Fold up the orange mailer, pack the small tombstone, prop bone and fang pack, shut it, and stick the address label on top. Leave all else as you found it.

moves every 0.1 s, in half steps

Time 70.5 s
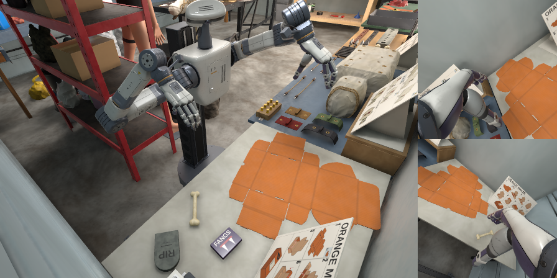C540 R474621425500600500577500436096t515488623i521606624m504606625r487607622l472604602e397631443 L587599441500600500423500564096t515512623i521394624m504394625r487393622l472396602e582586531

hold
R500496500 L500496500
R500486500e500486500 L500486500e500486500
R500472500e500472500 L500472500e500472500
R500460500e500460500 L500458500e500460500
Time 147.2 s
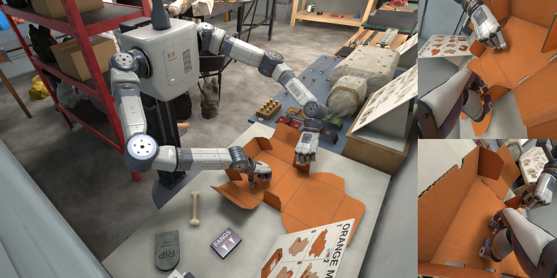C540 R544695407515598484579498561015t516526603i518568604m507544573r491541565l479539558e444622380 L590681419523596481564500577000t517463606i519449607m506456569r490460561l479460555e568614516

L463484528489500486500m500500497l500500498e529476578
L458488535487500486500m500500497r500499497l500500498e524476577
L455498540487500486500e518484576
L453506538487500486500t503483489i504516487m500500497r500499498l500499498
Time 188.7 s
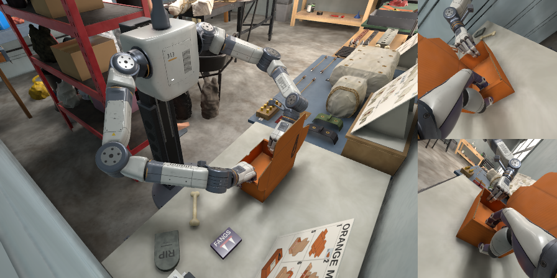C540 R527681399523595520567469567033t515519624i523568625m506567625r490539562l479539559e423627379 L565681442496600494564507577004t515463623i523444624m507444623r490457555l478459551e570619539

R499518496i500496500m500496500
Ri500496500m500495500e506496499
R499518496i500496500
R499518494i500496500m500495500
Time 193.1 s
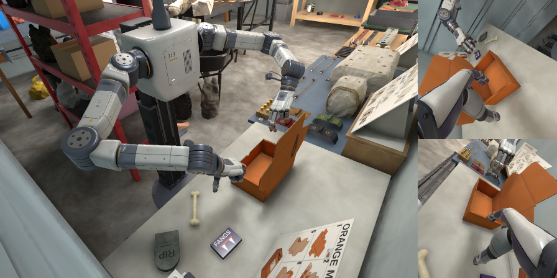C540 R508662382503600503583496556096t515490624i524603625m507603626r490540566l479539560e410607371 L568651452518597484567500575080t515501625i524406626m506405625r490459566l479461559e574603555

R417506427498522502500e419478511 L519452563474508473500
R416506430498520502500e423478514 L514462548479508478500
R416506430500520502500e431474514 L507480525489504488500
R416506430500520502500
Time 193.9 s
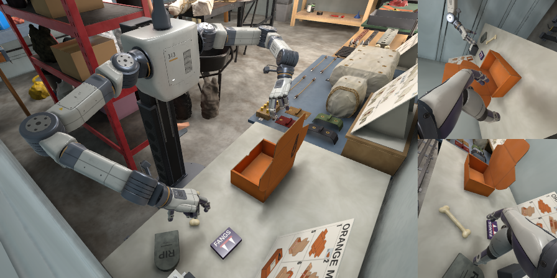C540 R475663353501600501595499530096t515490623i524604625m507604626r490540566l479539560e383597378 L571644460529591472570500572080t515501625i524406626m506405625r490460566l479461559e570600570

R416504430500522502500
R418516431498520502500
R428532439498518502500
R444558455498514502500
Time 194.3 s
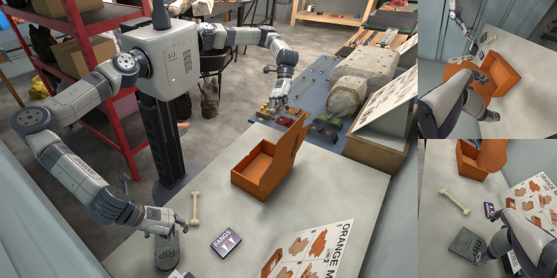C540 R460666341500600500598500518096t515490623i524604625m507604626r490540566l479539560e376594381 L571644460529591472570500572080t515501625i524406626m506405625r490460566l479461559e570600570

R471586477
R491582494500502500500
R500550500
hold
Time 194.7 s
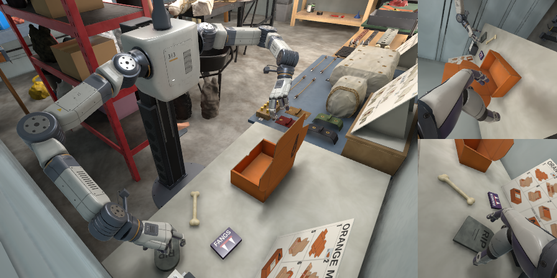C540 R457680338500600501599500515096t515490623i524604625m507604626r490540566l479539560e378598380 L571644460529591472570500572080t515501625i524406626m506405625r490460566l479461559e570600570

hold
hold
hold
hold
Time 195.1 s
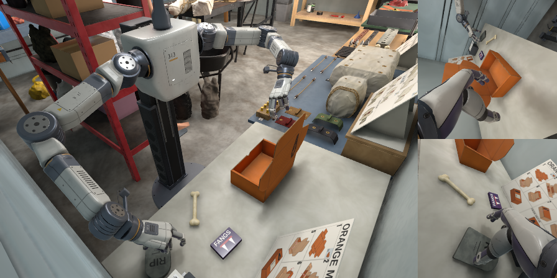C540 R457680338500600500599500515096t515490623i524604625m507604626r490540566l479539560e378598380 L571644460529591472570500572080t515501625i524406626m506405625r490460566l479461559e570600570

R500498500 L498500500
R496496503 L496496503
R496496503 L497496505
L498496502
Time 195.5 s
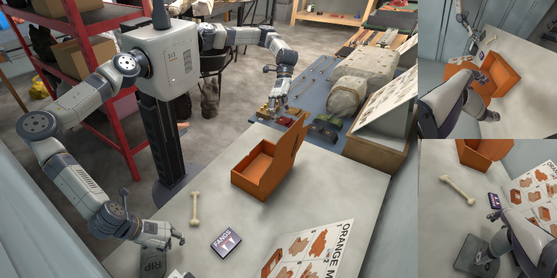C540 R456680338500600500599500515096t515490623i524604625m507604626r490540566l479539560e378598380 L570644460529591472570500572080t515501625i524406626m506405625r490460566l479461559e570600570

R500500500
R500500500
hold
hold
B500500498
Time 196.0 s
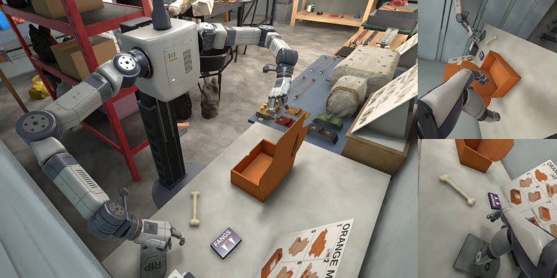C540 R456680338500600500599500515096t515490623i524604625m507604626r490540566l479539560e378598380 L570643460529591472570500572080t515501625i524406626m506405625r490460566l479461559e570600570

B500500495
B500500492
B500500489
B500500486
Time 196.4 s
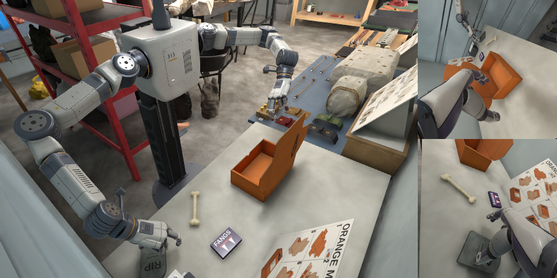C540 R453680338500600500599500513096t515490623i524604625m507604626r490540566l479539560e375598382 L569643458529591471571500570080t515501625i524406626m506405625r490460566l479461559e571600567

B500500484
B500500483
B500500483
B500500484
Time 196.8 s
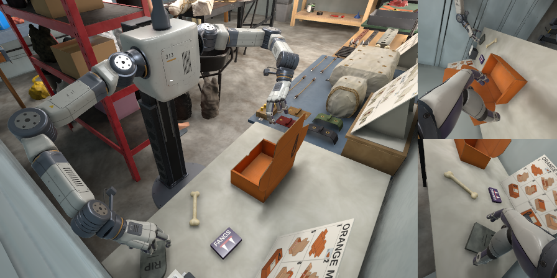C540 R445680338500600500600500508096t515490623i524604625m507604626r490540566l479539560e369598385 L567643452527591470574500567080t515501625i524406626m506405625r490460566l479461559e574600561

B500500486
B500500488
B500500491
B500500495
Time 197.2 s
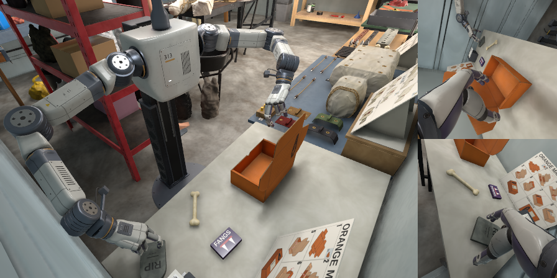C540 R438680338500600500600500504096t515490623i524604625m507604626r490540566l479539560e365598388 L565643447526591469577500564080t515501625i524406626m506405625r490460566l479461559e576600556

hold
hold
hold
hold
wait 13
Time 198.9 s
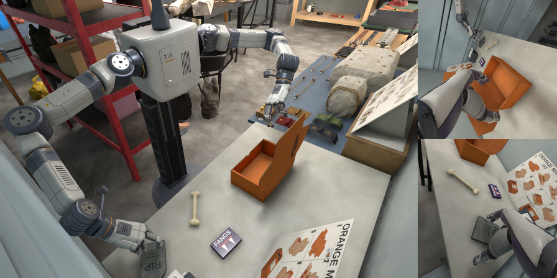C540 R438680338500600500600500504096t515490623i524604625m507604626r490540566l479539560e364598388 L565643447526591469577500564080t515501625i524406626m506405625r490460566l479461559e576600556

R512500491487496499500 L512500526500494500500
R525500481475490497500 L521498553498486498500
R530500477467486497500 L527498570498482498500
R530500479465486497500 L524498566498484498500
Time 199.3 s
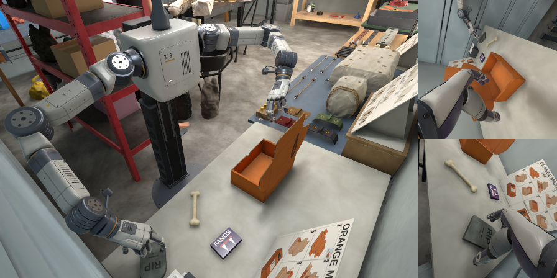C540 R443680334502599484599499511096t515490623i524604625m507604626r490540566l479539560e365598388 L569643457530591470571500571080t515501625i524406626m506405625r490460566l479461559e573598566

R530504477465488497500 L517498541500490498500
R528504476469490496500 L507500515500496500500
R519504482479492498500
hold
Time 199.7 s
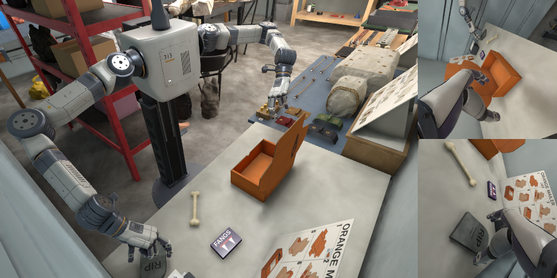C540 R447680329506594467598500518096t515490623i524604625m507604626r490540566l479539560e366600387 L570643461531591471569500573080t515501625i524406626m506405625r490460566l479461559e571596571

hold
hold
hold
hold
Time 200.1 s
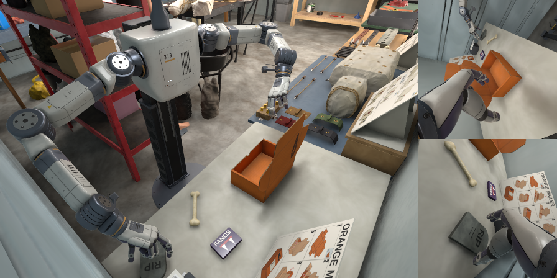C540 R448680329506594466598500518096t515490623i524604625m507604626r490540566l479539560e366600387 L570643461531591471569500573080t515501625i524406626m506405625r490460566l479461559e571596571

R498524502
R499546504500498500500
R499552504
R500538500
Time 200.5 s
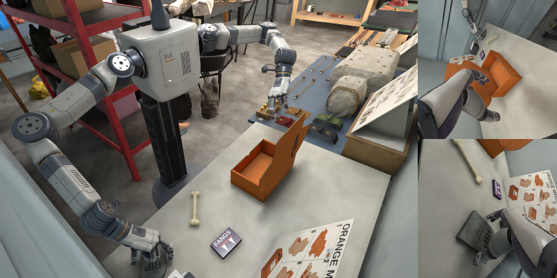C540 R447688330506594466598500518096t515490623i524604625m507604626r490540566l479539560e368603387 L570643461531591471569500573080t515501625i524406626m506405625r490460566l479461559e571596571

R500522498
hold
R500500500
Rt500509501i500495501m500495500
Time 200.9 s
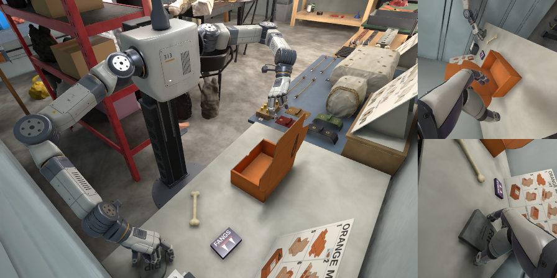C540 R447689330506594466598500518096t515490624i524604625m507603626r490540566l479539560e368604387 L570643461531591471569500573080t515501625i524406626m506405625r490460566l479461559e571596571

Rt500515501i500488501m500489500
Ri500489500m500489500
Rt500504500i500491499m500490500
Rt500501500i500502500m500500499
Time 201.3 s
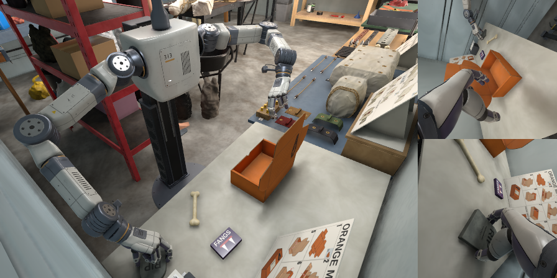C540 R447689330506594466598500518077t515500624i524592625m507592626r490540566l479539560e368604387 L570643461531591471569500573080t515501625i524406626m506405625r490460566l479461559e571596571

Rt500510501i500501501m500499500r500500499l500500499
Rt501518501i500498501m500497500r500500497l501500497
Rt501519500i500492501m500491500
R500498500t501516500i499491501r500500497l501501497
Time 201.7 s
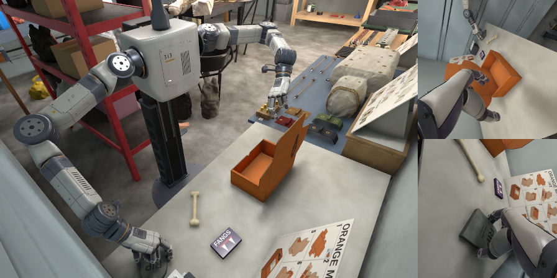C540 R447689330506594466598500518075t515505625i524595626m507595625r490540563l479539557e368604387 L570643461531591471569500573080t515501625i524406626m506405625r490460566l479461559e571596571

R500482500m499490500r500500497l501500497
R500464500r500500497l500500498
R500452498r500500497l500500498
R500456500
